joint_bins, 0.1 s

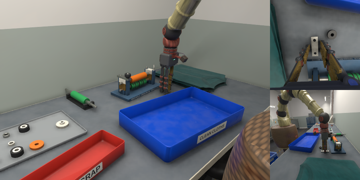R joints 23 50 24 60 0 45 -33, 706 -279 24, 0 0 -100, -18 98 0, 36. Torso joints 246. Base. Camera 28 470 434, 72 -58 -39, -62 -79 2

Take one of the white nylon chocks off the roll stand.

128 123 127 130 128 131 128 70 128 128 128 128
